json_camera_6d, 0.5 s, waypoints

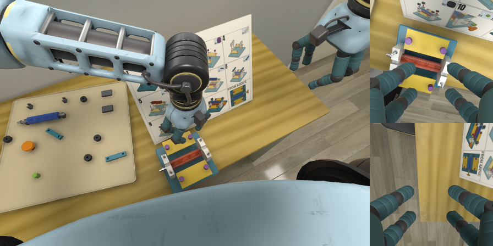R 273 -113 387, 0 45 89, -45 -80 40, 40, tips 19 -28 131, 19 28 131, -19 28 131, -19 -28 132. L 3 14 462, 1 45 90, 75 -59 29, 36, tips 19 26 131, 19 -27 131, -19 -26 131, -19 26 131. Base. Head -13 63. Camera 601, 0 -45 -89
{"right": {"position": [0.273, -0.113, 0.387], "rotation": [-0.894, 0.401, -0.200, -0.448, -0.797, 0.405], "gripper": 0.040, "thumb": [0.019, -0.028, 0.131], "index": [0.019, 0.028, 0.131], "middle": [-0.019, 0.028, 0.131], "ring": [-0.019, -0.028, 0.132]}, "left": {"position": [0.003, 0.014, 0.462], "rotation": [-0.658, -0.672, 0.340, 0.753, -0.591, 0.288], "gripper": 0.036, "thumb": [0.019, 0.026, 0.131], "index": [0.019, -0.027, 0.131], "middle": [-0.019, -0.026, 0.131], "ring": [-0.019, 0.026, 0.131]}, "base": [0.000, 0.000, 0.000], "head": [-0.221, 1.101]}

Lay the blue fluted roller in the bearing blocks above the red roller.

{"right": {"position": [0.273, -0.113, 0.387], "rotation": [-0.894, 0.402, -0.199, -0.448, -0.797, 0.405], "gripper": 0.040, "thumb": [0.019, -0.028, 0.131], "index": [0.019, 0.028, 0.131], "middle": [-0.019, 0.028, 0.131], "ring": [-0.019, -0.028, 0.132]}, "left": {"position": [-0.202, -0.005, 0.525], "rotation": [-0.909, -0.373, 0.186, 0.417, -0.810, 0.412], "gripper": 0.037, "thumb": [0.019, 0.026, 0.131], "index": [0.019, -0.027, 0.131], "middle": [-0.019, -0.026, 0.131], "ring": [-0.019, 0.027, 0.131]}, "base": [0.000, 0.000, 0.000], "head": [-0.220, 1.101]}
